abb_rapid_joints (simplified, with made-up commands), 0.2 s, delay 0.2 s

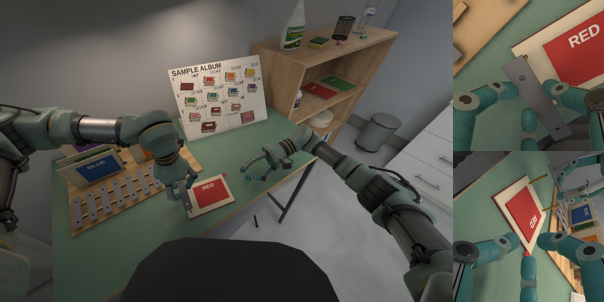R joints 57 28 -65 64 -79 101 113, 483 -42 57, -42 84 -33, 67 54 51, 22, tips 0 -19 147, 16 9 147, -16 10 147. L joints 89 43 -97 126 -127 100 -10, 394 167 72, 1 -2 -100, 45 -90 2, 29, tips 0 25 147, 17 -11 146, -20 -11 146. Torso joints 405. Base. Camera 107 5 560, 68 4 -73, 5 -100 0
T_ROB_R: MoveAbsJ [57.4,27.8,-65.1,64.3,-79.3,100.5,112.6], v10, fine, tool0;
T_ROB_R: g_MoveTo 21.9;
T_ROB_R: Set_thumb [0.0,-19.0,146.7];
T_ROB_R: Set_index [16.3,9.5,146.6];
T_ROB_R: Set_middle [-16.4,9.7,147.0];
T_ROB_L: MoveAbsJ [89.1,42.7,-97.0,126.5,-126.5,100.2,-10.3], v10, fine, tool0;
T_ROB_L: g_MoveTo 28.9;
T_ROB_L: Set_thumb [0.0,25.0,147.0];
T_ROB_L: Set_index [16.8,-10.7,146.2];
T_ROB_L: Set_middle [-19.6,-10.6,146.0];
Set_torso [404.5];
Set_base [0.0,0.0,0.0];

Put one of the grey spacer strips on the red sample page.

T_ROB_R: g_MoveTo 22.2;
T_ROB_R: Set_thumb [0.0,-19.1,146.7];
T_ROB_R: Set_index [16.5,9.5,146.6];
T_ROB_R: Set_middle [-16.4,9.9,147.0];
T_ROB_L: MoveAbsJ [88.0,42.5,-97.3,126.0,-127.7,98.9,-10.3], v30, fine, tool0;
T_ROB_L: g_MoveTo 13.4;
T_ROB_L: Set_thumb [0.0,18.2,144.9];
T_ROB_L: Set_index [13.2,-4.5,143.8];
T_ROB_L: Set_middle [-18.0,-6.9,145.0];
Set_base [-0.1,0.0,0.0];
